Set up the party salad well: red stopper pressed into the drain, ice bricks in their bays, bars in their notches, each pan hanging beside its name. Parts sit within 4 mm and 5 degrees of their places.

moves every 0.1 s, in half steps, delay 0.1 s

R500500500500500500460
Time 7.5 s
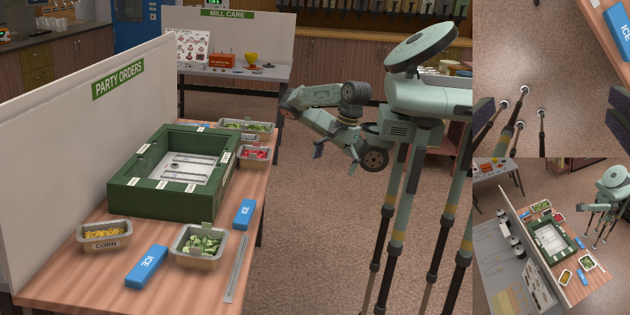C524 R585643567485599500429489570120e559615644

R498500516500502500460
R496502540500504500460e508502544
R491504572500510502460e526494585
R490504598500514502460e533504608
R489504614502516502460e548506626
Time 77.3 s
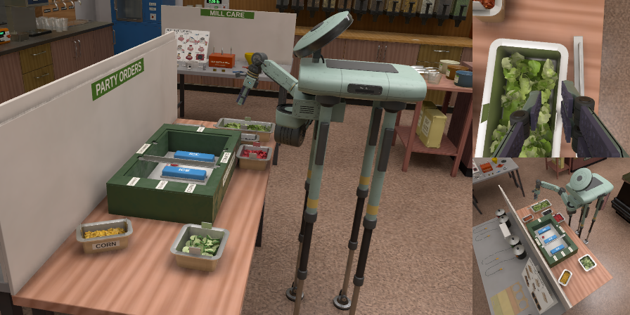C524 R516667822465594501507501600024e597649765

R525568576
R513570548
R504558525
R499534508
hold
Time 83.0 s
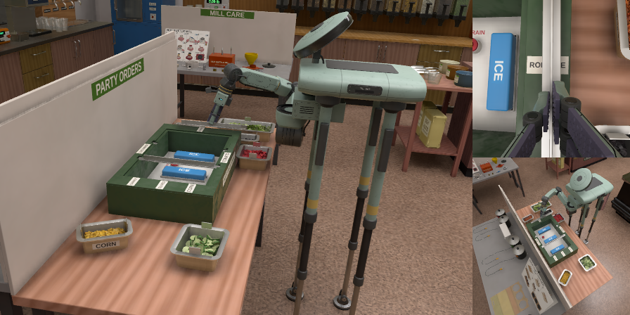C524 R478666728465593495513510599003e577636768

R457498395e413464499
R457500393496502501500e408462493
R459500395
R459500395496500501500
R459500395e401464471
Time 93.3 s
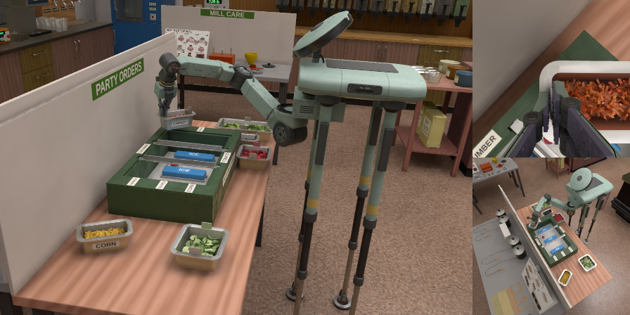C524 R426650703480593530580498560002e509613737

R493500382500470498500e458504457
R493500382500470500500
R495500382500470500500
R495498382500470500500
R495498382500470498500
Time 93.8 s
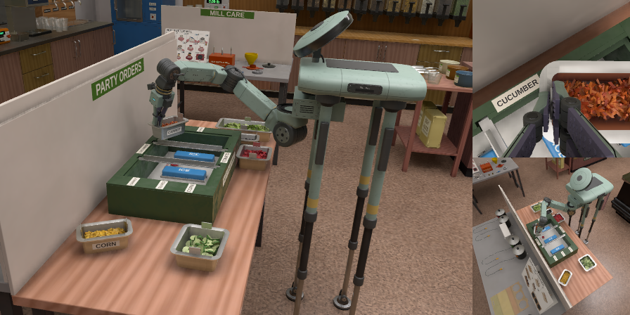C524 R425650672473593524561497579002e498613724

R493500382500472498500
R493500380500472500500
R495500380500472500500
R495498380500472500500
R493500380500472500500
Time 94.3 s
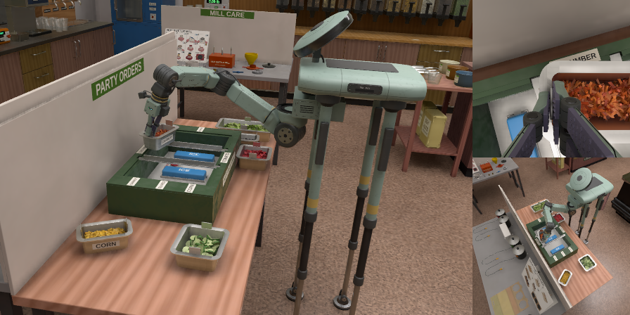C524 R423650641469594517539496592002e489614705

R493500382500474502500
R495500382500476500500
R497500386502478500500
R495502398502480500500
R495502422500486502500
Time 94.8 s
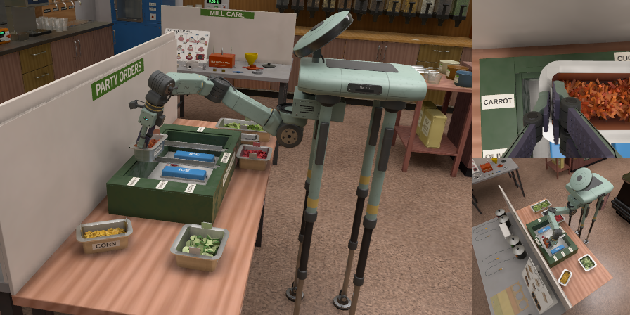C524 R422650612466594511519495598002e484615682

R498502447498492502500
R500500474
hold
hold
R500498502502500500500
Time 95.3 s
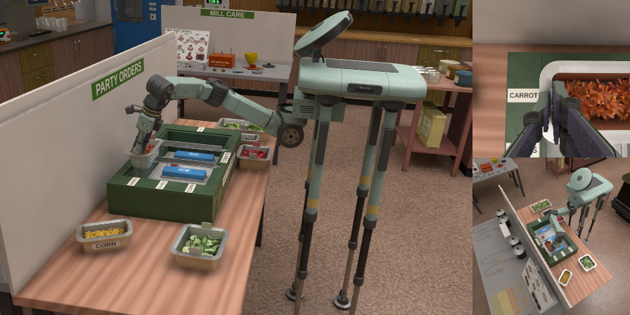C524 R421651605465593509516497599002e484616676

hold
R500504500
R498524500
R496548499500500502500
R496564499e487532520
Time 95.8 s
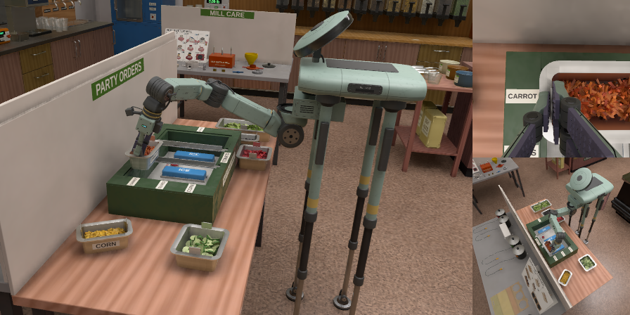C524 R421654605465593509516496599002e484617676

R500566500e486534516
R500560500
R502550500
R501536504
R501526504
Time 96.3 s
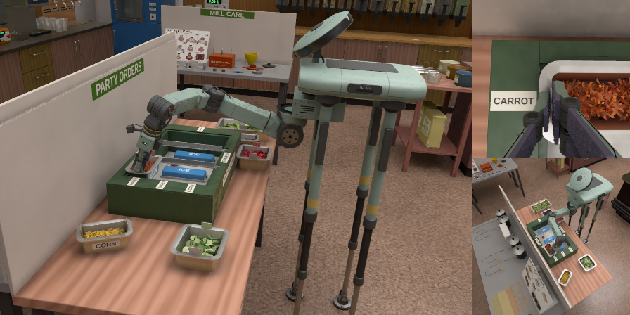C524 R421669605464593509516497599002e481624680

R501518504
R502514502
R500508500
hold
hold
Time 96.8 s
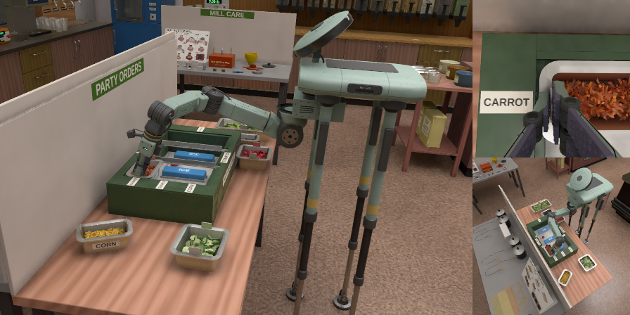C524 R421673605465593509516497599002e480626682

hold
R500502500500500500510
R500502500500500500503
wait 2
R500502500
hold
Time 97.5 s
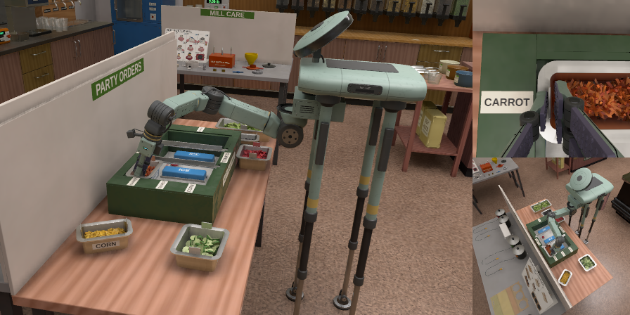C524 R421673605464593509516497599008e480626682

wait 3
R500482500
R500462500
R501438504
R506430513500500500506
R521438537
R537456566
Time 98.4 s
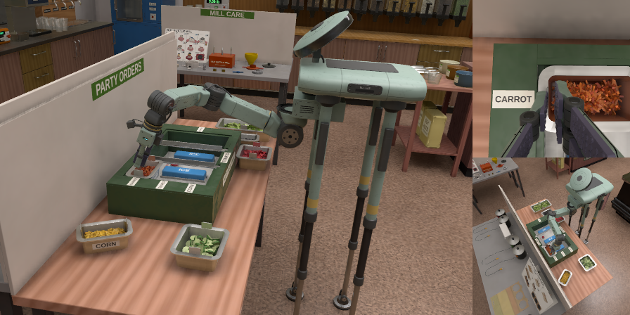C524 R422661607465593508516497599010e482620683

R548474588
R554484599
R556492601
R557496605
R558498603e541506607
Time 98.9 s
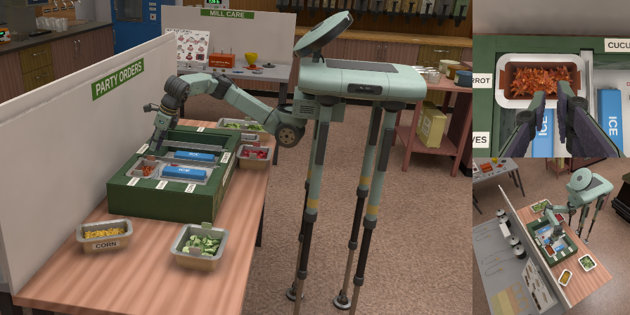C524 R433655628464593508516497599014e488615705

R557500605498500498500e547510606
R559502608e556512603
R557502605501502496500e561512596
R559502606
R559500606
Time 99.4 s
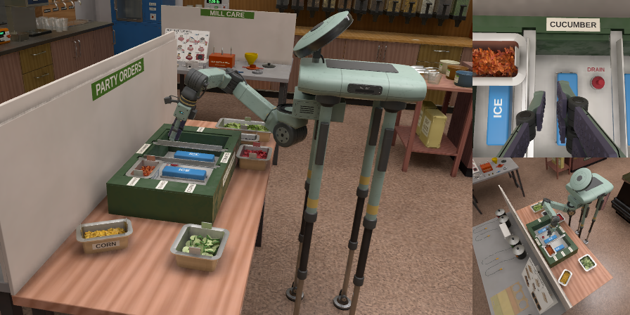C524 R449655657465593508516498599014e505618737

R558500603498500498500
R558502603
R556502603e580542574
R557502605e591540570
R559500606501500496500e612518561
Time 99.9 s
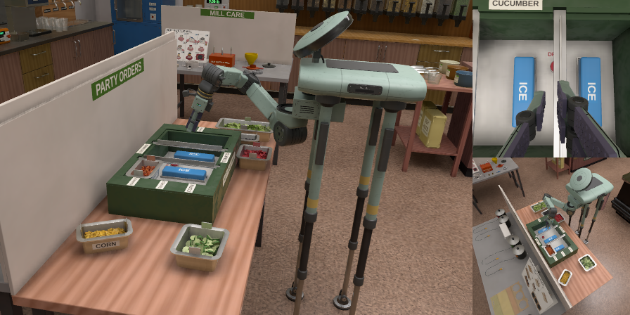C524 R464655683465593507516499599014e526627757

R559500604e626510553
R559500604e635506542
R557502605e634516534
R557500605500502498500e637512520
R558500603e630520511
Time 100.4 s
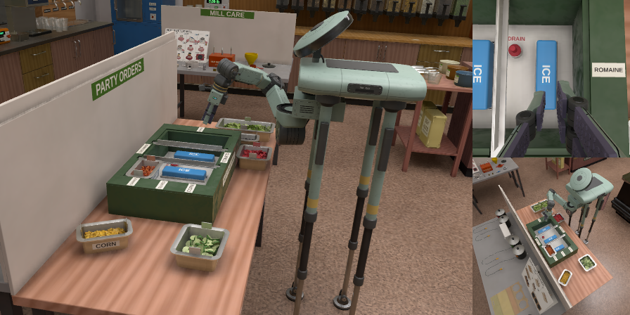C524 R479655709466594507516499599014e560630768

R558500603e630516499
R558500603500500498500e616526495
R558500603e613522486
R556502601498500498500e602518479
R556504603e590526479
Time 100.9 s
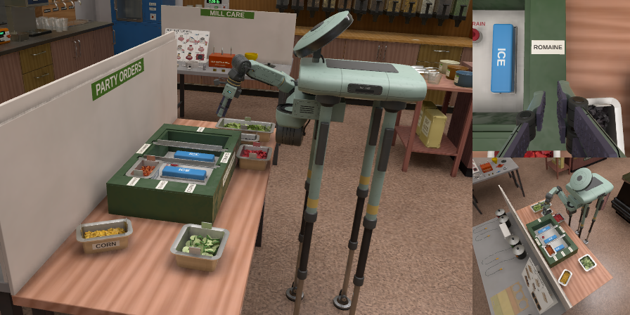C524 R492655733467594506516499599014e585635767

R558506603e580524475
R558508603e575514471
R556510601502502498500e563514473
R556514601500502498500e552522477
R556520601e548526479
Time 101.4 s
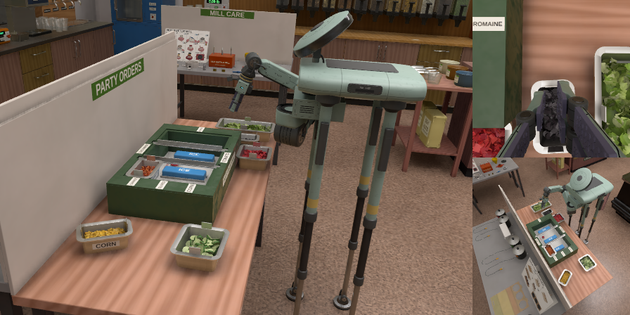C524 R506656759468594505516500599014e606641760

R553530595e537524481
R550540588e524548491
R533546564e510558499
R519546537e499558504
R506528513502500498500e500532502
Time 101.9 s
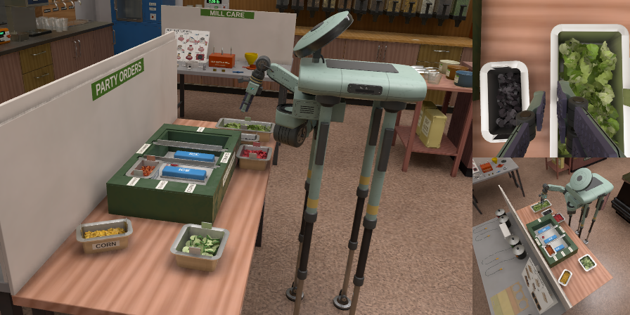C524 R519665782468595505517501599014e614651757

R502512502e498512502
Re498502502
hold
hold
R500516500
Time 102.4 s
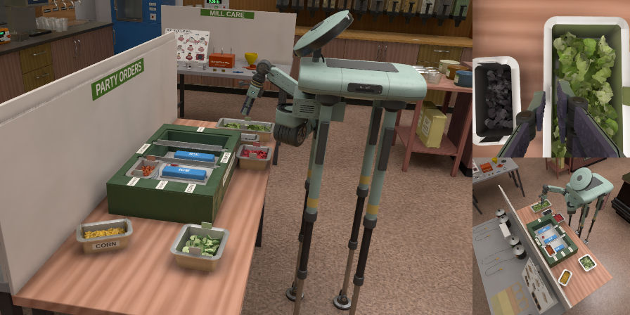C524 R520668784469595505516500599014e614656757

R500536500e502536498
R500560498e498564498
R500570498e497574495
R500568498e491574495
R502554500
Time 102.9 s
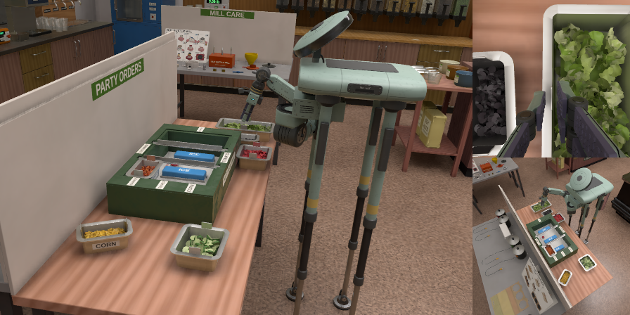C524 R520681784469595505517500599014e613670756

R500538500
R500526500
R500512500
hold
hold
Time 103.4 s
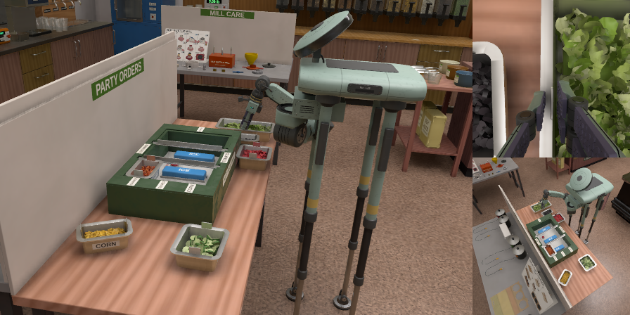C524 R520688783468595506516500599014e614675755

R500502500500500500486
hold
hold
hold
hold
hold
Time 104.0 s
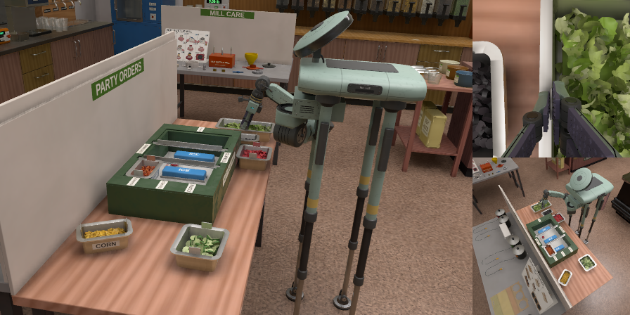C524 R520688783468595505516500599003e614675755

hold
hold
hold
hold
R500484500
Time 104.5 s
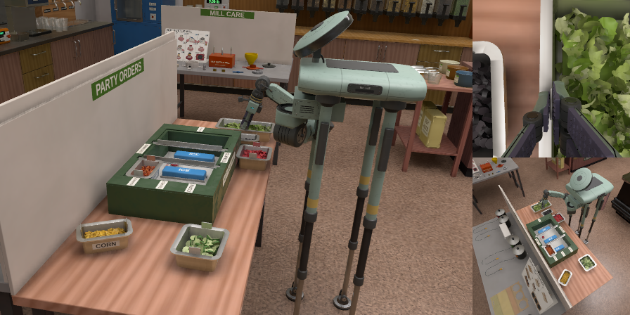C524 R520688783468595506516500599002e614675755

R498464498
R495436493e500434512
R490416484e504408511
R484404471
R474400456e498376500
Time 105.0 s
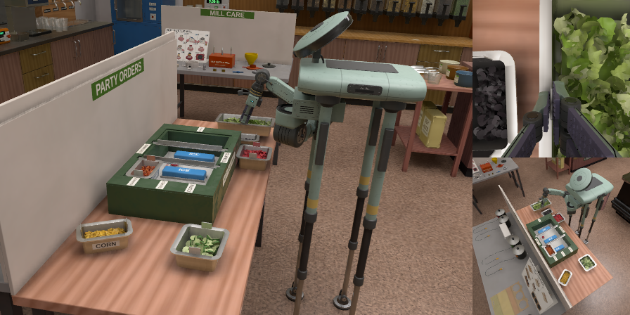C524 R519675781469595505517501599002e613660758

R462410440e499368492
R456422427502500498500
R448438415
R442450411
R443464409
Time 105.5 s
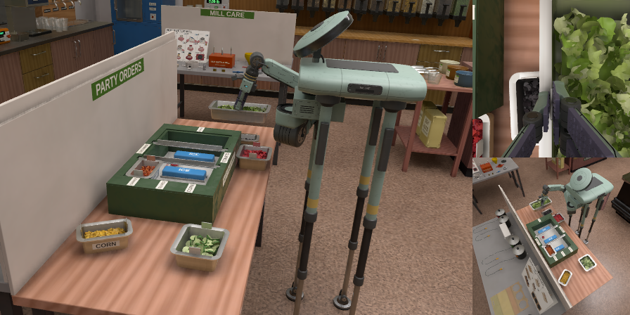C524 R508655764470595505517500599002e607635759

R439472404504498503500
R438482400e433458514
R440488402e427464516
R440494402502500500500
R438496402
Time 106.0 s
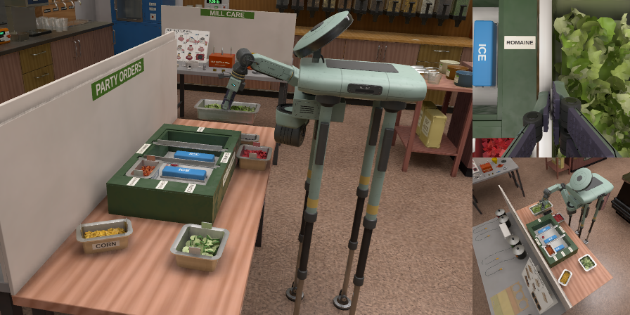C524 R493650739469595507516498599002e589623762

R438498400e400468509
R440498402502498500500e379492514
R438500400e367498509
R438500402e369490495
R438498400e365494486
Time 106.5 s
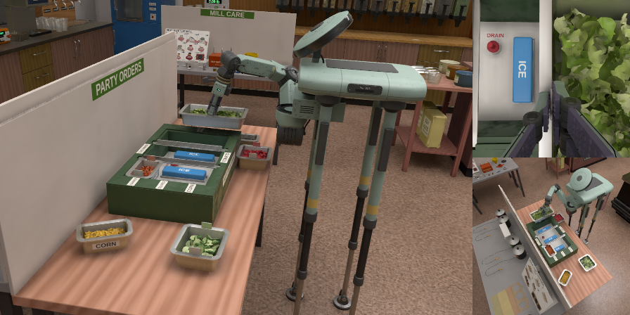C524 R477650714470595507516498599002e559618763

R441498404e373490473
R443500407502500500500e375498467
R451500418e396494462
R461502436
R474502458
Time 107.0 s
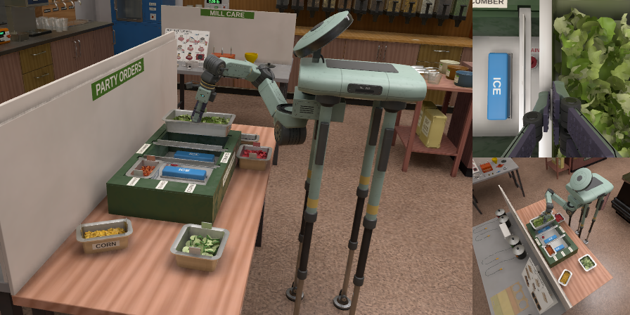C524 R462650690470595508516497599002e531616755

R487500480
R495498493
hold
hold
R501524504504500501500
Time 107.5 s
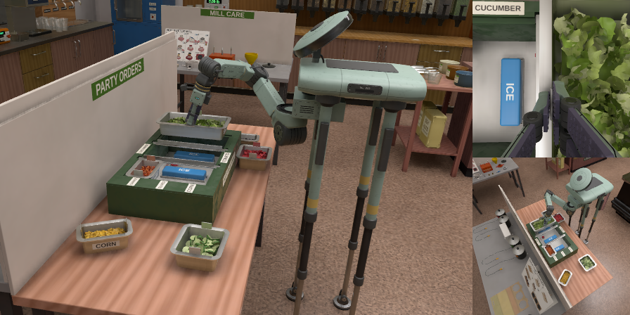C524 R460651686470595508516497599002e529615753

R503550505504500503500
R503564505
R502562502
R500558502
R500550500
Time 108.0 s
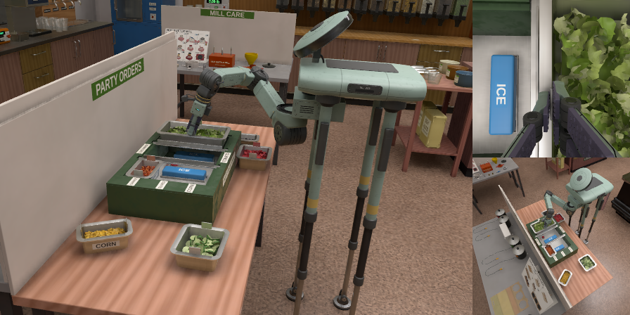C524 R460665687468594509516496599002e529620756

R501536496
R501524494
R501516496
R502514500
hold
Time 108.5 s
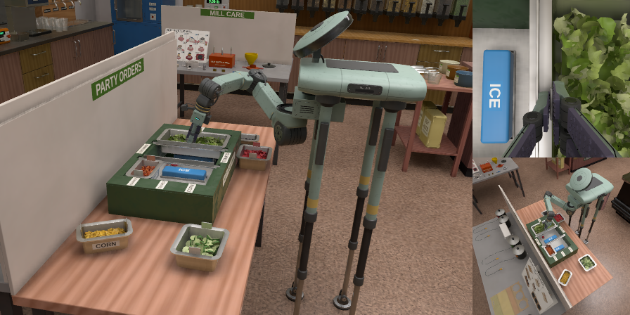C524 R460673686468594509516496599002e528623757

hold
hold
R500500502500500500510
R500500502500500500503
hold
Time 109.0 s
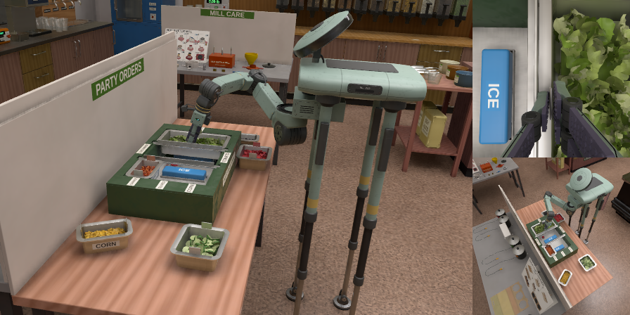C524 R460673687469595508516497599009e529623757

hold
hold
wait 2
R500482498
R500460498
R501436496
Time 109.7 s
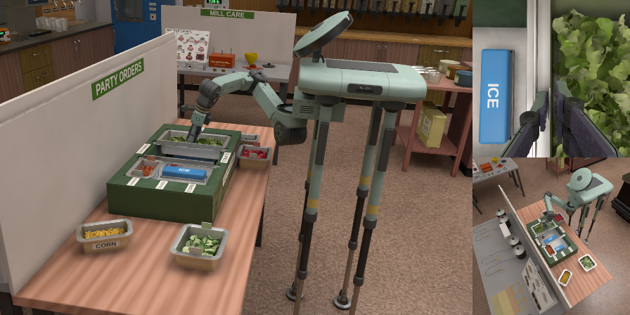C524 R460671686469595509516496599008e529621756

R504428488e492478485
R512436461e463494476
R520454432e447488464
R528474405e443470449
R532484394e432474437
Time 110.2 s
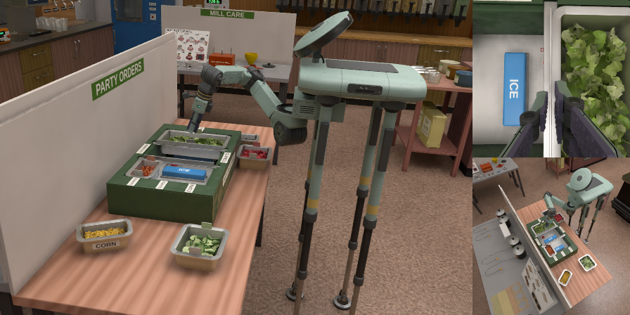C524 R463656677468595508516497599008e520616749

R535494386500502500500e422484428
R533498388e427484422
R532502390e424492414
R532502395e434492413
R527504415e456486427
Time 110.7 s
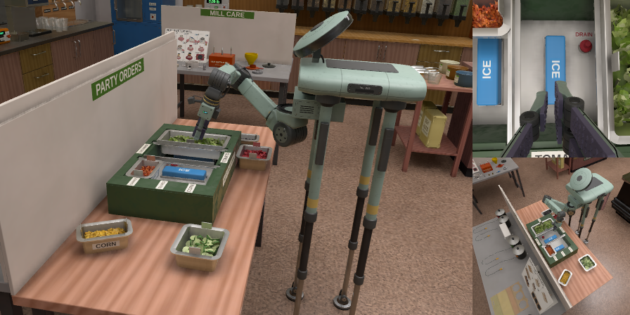C524 R471654651468594509517496598008e505613733

R519504438e476484446
R511502467
hold
hold
R500500502500500500500
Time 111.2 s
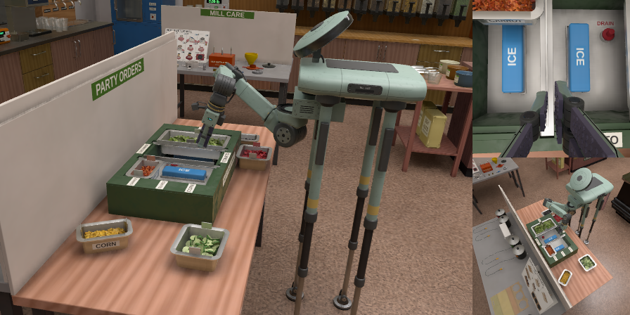C524 R475655637468594509517496598008e498610721

hold
B499503500
B496509500
B493515500
B490521500
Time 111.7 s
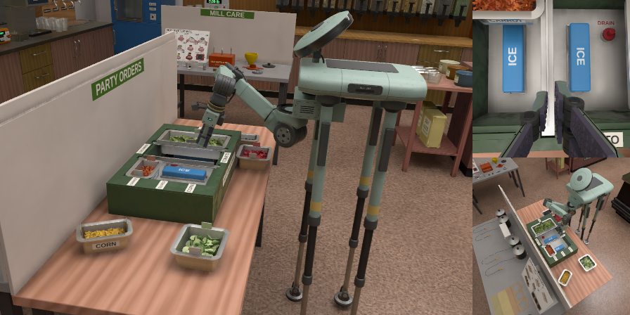C524 R475655636468594509517496598008e499610719

B487526500
B485531500
B483536500
B482539500
B480541500
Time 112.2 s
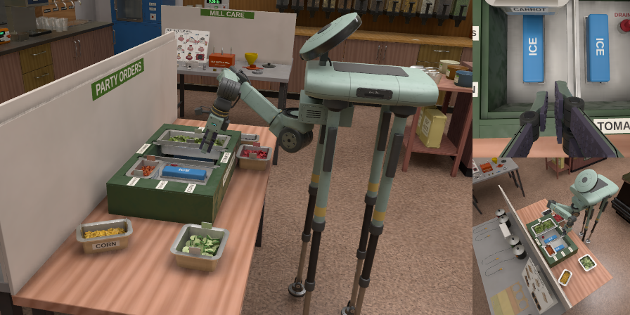C524 R480655619468594509517496598008e504610700

B479543500
R500500498 B479545500
B479544500
B480543500
B481541500
